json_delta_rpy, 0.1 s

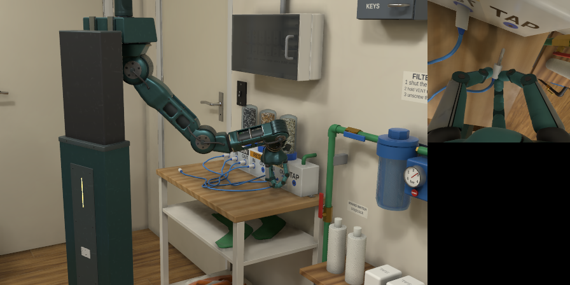R 432 -369 54, 15 -6 -99, -56 -83 -4, 6, tips 0 -20 153, 6 4 149, -6 3 148. Base. Camera -1212 -1376 662, 76 61 -23, 62 -78 0

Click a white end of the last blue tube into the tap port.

{"arm": {"grip": 0.16}}
